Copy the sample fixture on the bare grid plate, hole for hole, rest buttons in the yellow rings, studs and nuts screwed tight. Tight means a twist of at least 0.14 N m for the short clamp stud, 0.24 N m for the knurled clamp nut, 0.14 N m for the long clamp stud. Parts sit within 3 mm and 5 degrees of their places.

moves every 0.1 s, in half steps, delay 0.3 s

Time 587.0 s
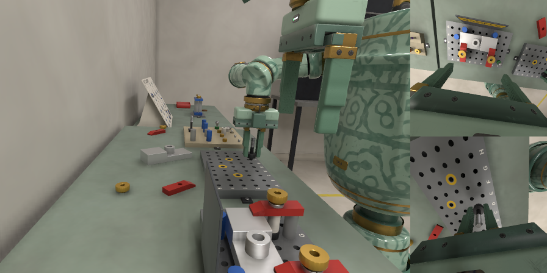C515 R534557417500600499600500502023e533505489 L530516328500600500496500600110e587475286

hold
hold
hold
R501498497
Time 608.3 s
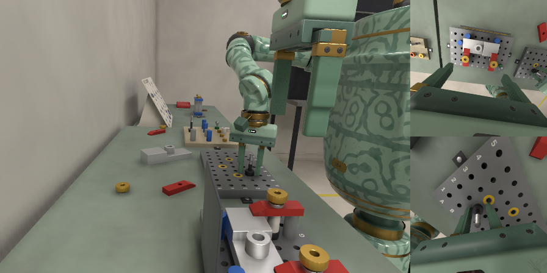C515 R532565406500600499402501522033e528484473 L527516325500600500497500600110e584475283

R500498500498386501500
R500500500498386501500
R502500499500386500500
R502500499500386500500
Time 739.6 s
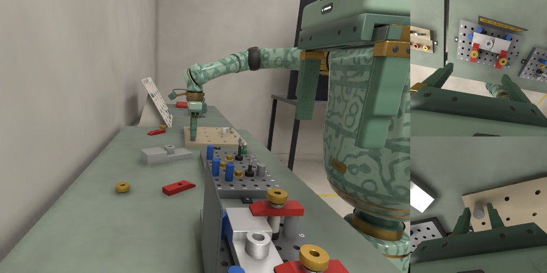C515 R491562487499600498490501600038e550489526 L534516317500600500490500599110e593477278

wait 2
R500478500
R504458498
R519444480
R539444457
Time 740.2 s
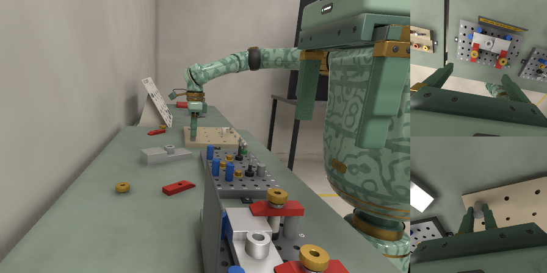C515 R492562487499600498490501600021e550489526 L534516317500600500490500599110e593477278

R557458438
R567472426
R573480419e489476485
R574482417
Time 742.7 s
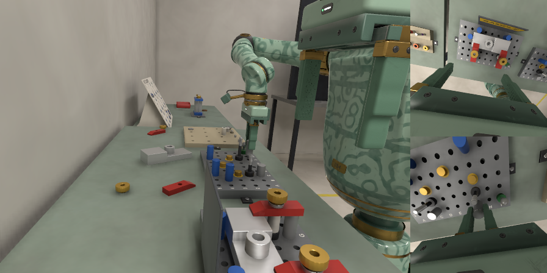C515 R537557436500600499490501600021e536480505 L534516317500600500490500599110e593477278

R500510500
R502510499
R503508501
R503506501
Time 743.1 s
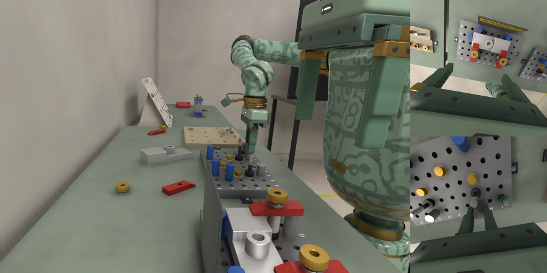C515 R537560436500600499490501600021e535481505 L534516317500600500490500599110e593477278

hold
hold
hold
R500498500500500500500
hold
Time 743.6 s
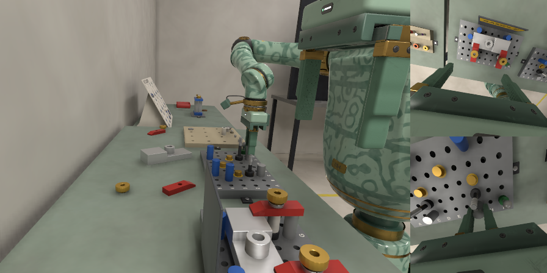C515 R537561436500600499490501600021e535483505 L534516317500600500490500599110e593477278

hold
hold
R500500500500500500510
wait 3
R503488501
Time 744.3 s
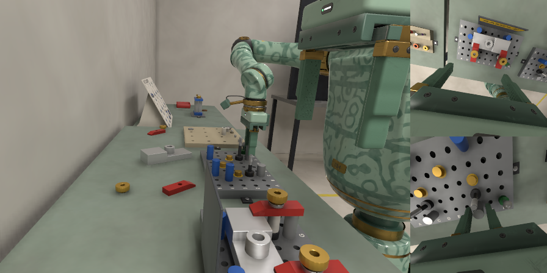C515 R537561436500600499490501600031e535483504 L534516317500600500490500599110e593477278

R503460501
R499434507
R497422521500502500500
R494432543500506500505
R492462572502506499500
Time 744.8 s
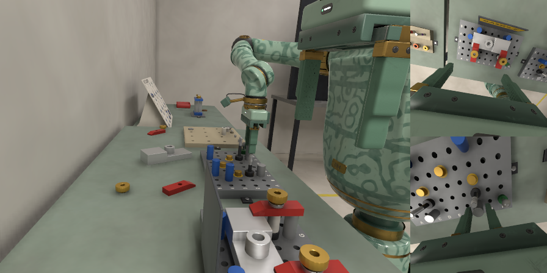C515 R537558436500600499490501600031e535480505 L534516317500600500490500599110e593477278

R488490601502508499500
R488508621502510499500
R487514632500510500500
R487518637502510499500
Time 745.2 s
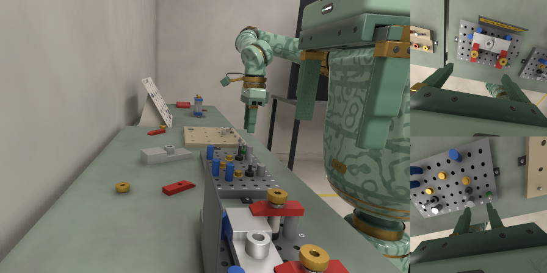C515 R536545445499600499493501600036e543472515 L534516316500600500490500599110e593477278

R487516637502510499500
R489516640502510499500
R490516639502510499500
R490518639503510501500
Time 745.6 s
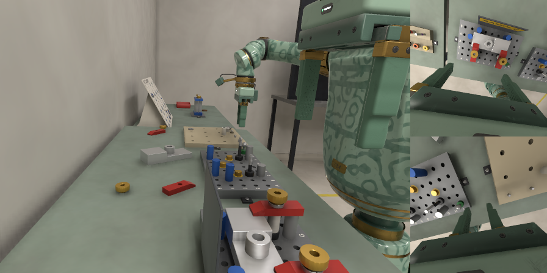C515 R533547471499600498500502600036e562479536 L534516317500600500490500599110e593477278

R491518637503510501500
R493518636502510499500
R495518626502510499500
R496520614504508500500
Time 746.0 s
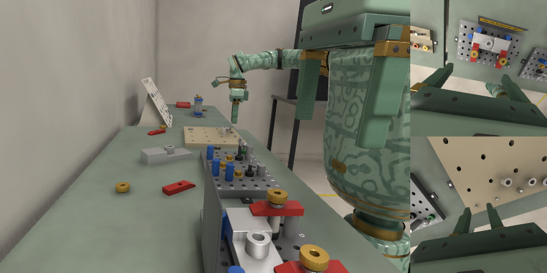C515 R530550499499600498507502600036e585487547 L534516317500600500490500599110e593477278

R497526592504508500500
R499534558
R499532531
R501520513501502502500
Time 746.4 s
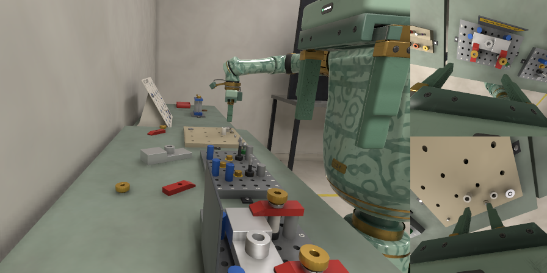C515 R529554525499600498514502599036e597491549 L534516317500600500490500599110e593477278

hold
hold
hold
hold
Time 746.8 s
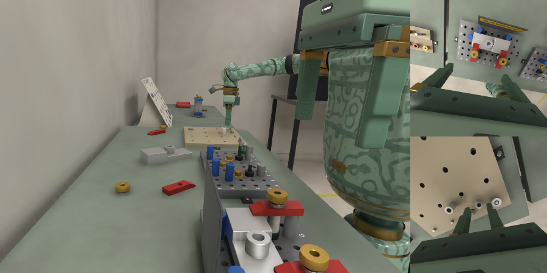C515 R528560533499600499516501599036e598491550 L534516317500600500490500599110e593477278

hold
R499498498
hold
R499500498
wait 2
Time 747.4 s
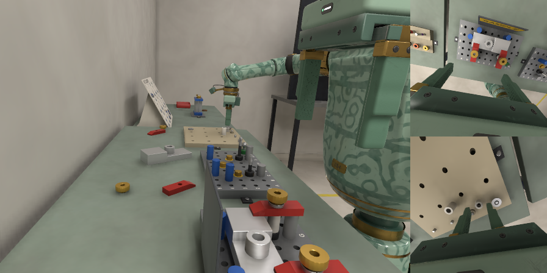C515 R528560533498600499517501599036e598491550 L534516317500600500490500599110e593477278

R501518502
R501536502499500498500
R504538503
R503526501
R502512499
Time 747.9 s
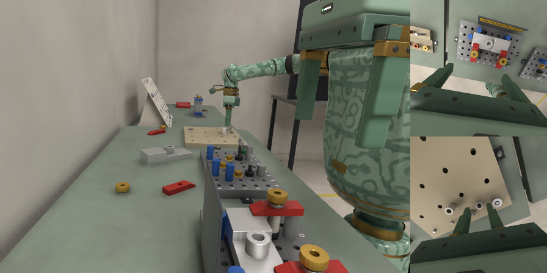C515 R528561533498600499517501599036e598491549 L534516317500600500490500599110e593477278

hold
R500500500
R500500500500500500464
hold
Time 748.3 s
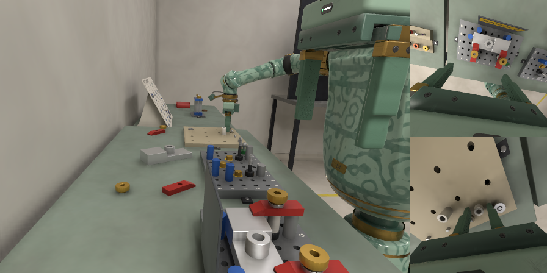C515 R528567533499600499517501599036e596491549 L534516317500600500490500599110e593477278

hold
hold
hold
hold
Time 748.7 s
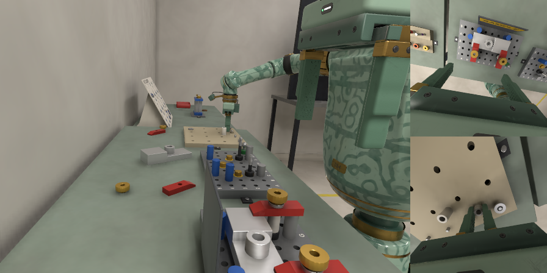C515 R528567533499600499517501599018e596491549 L534516317500600500490500599110e593477278

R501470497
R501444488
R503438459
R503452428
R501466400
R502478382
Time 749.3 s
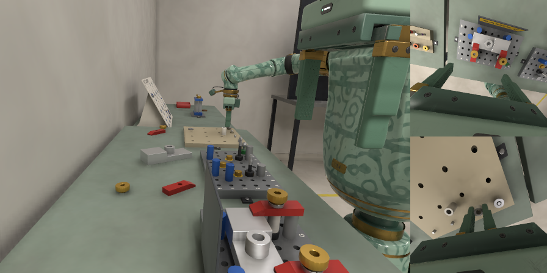C515 R528560531499600499517502599018e597491549 L534516317500600500490500599110e593477278

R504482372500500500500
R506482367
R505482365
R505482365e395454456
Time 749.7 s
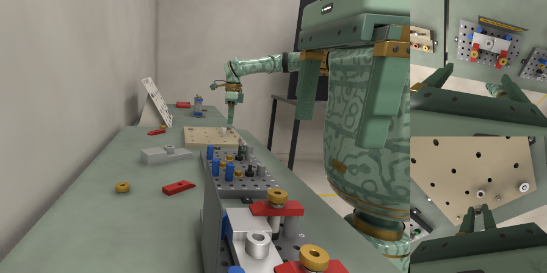C515 R529554509499600500517501599019e591490549 L534516317500600500490500599110e593477278

R504482363e389442442
R504480368e390446426
R507482364
R504480363
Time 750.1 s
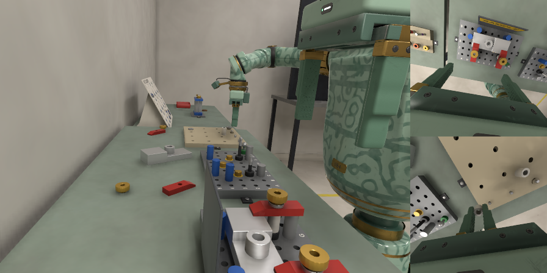C515 R530550481499600500517500599018e572485542 L534516317500600500490500599110e593477278

R504482363
R506482362
R504482363
R504482363
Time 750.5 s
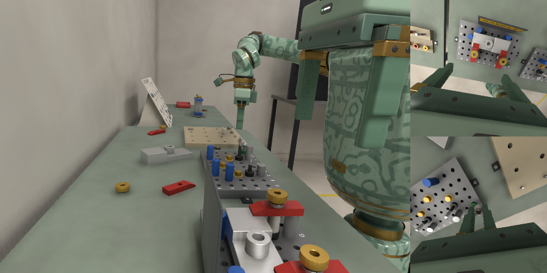C515 R531546453500600500517500599018e549474524 L534516317500600500490500599110e593477278

R505482369
R505486378
R503508399
R503530421
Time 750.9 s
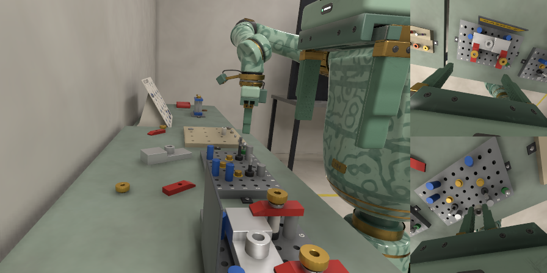C515 R532543425500600500517500599018e535468498 L534516317500600500490500599110e593477278

R501542455
R500542482
R499528498
hold
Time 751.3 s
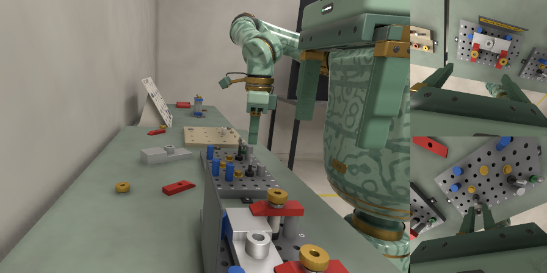C515 R533546406501600500517500599018e530468476 L534516316500600500490500599110e593477278

hold
hold
hold
R500500500
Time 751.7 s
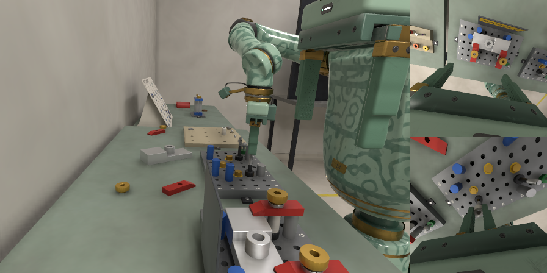C515 R533551405500600499517501599018e529472474 L534516317500600500490500599110e593477278

R500504500
R501508502
R501510502
R503510501
R502508499
hold
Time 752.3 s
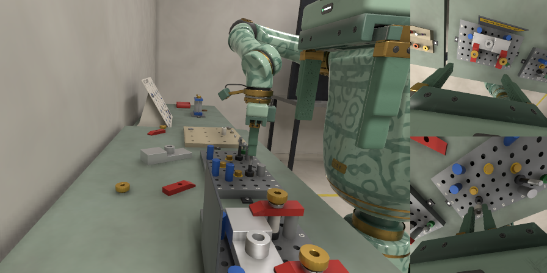C515 R533552405500600499517501599018e529473473 L534516316500600500490500599110e593477278

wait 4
R501498502
hold
hold
hold
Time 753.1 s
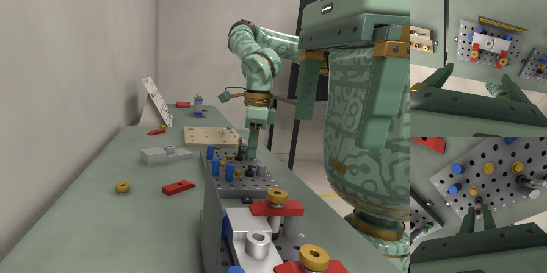C515 R533553405500600499517501599018e529474473 L534516316500600500490500599110e593477278

R502516499
R502532499
R503540501
R501536502
R503526501
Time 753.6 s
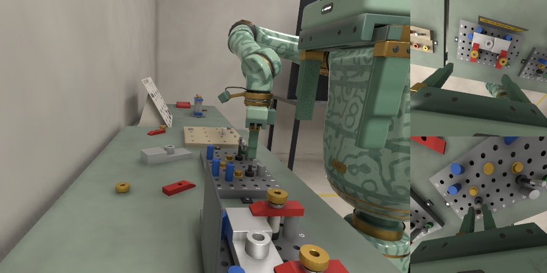C515 R533554405500600499517501599018e529474473 L534516317500600500490500599110e593477278

R502518499
hold
hold
R501500502
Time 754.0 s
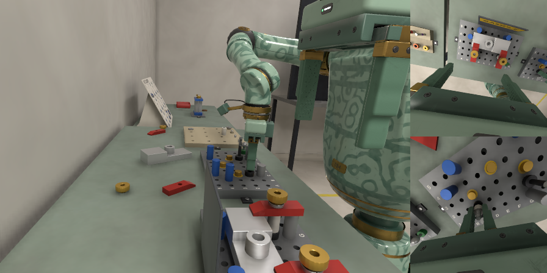C515 R533562405500600499517501599018e528479472 L534516317500600500490500599110e593477278

hold
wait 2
R502500499500500500511
hold
hold
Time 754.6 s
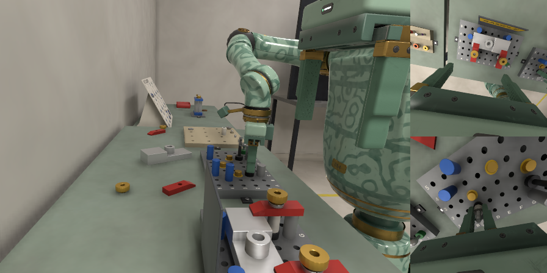C515 R533563405500600499517501599018e528480472 L534516316500600500490500599110e593477278

hold
R501484502
R499456503e502480510
R499430503e506460513
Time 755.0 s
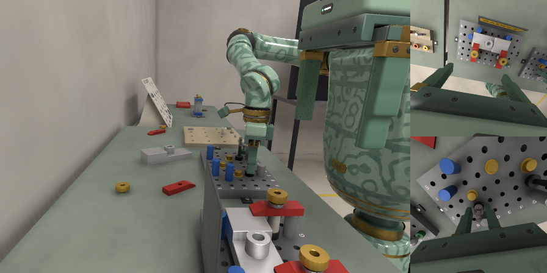C515 R533563405500600499517501599029e528480472 L534516316500600500490500599110e593477278

R498412501
R499416516500498500500
R497436546502496499500
R495462578502494499507
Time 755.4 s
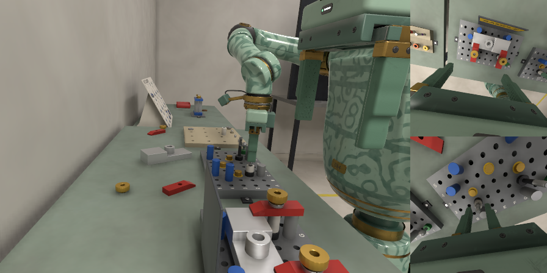C515 R533553406500600499517501599029e529476474 L534516317500600500490500599110e593477278

R491488599499494498500
R492506614499492498500
R492514623502492499500
R491516630502492499500
